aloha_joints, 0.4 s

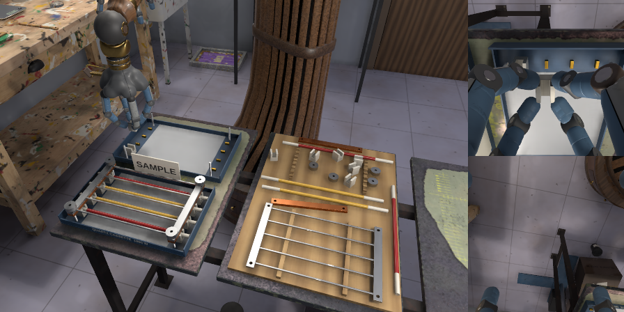R joints 84 65 -101 133 64 -100 -41, 462 -353 236, 0 0 -100, 0 100 0, 195, tips 0 -110 179, 109 0 179, 0 109 179, -109 0 179. L joints -50 73 107 82 -74 -72 42, 720 139 102, 0 0 -100, -20 -98 0, 27, tips 0 23 178, 24 0 178, 0 -24 177, -23 -1 178. Torso joints 490. Camera 1049 1027 730, -48 -59 -65, -77 63 -1
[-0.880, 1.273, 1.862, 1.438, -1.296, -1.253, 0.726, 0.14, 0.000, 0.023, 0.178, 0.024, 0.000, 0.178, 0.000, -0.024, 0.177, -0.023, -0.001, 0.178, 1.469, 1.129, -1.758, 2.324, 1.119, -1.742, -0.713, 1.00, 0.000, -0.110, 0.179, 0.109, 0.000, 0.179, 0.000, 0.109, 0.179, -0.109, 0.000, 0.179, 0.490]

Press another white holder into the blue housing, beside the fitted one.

[-0.881, 1.266, 1.864, 1.432, -1.291, -1.249, 0.720, 0.06, 0.000, 0.011, 0.172, 0.006, 0.002, 0.169, 0.000, -0.007, 0.169, -0.006, -0.002, 0.169, 1.469, 1.129, -1.758, 2.323, 1.119, -1.742, -0.713, 1.00, 0.000, -0.110, 0.179, 0.109, 0.000, 0.179, 0.000, 0.109, 0.179, -0.109, 0.000, 0.179, 0.490]
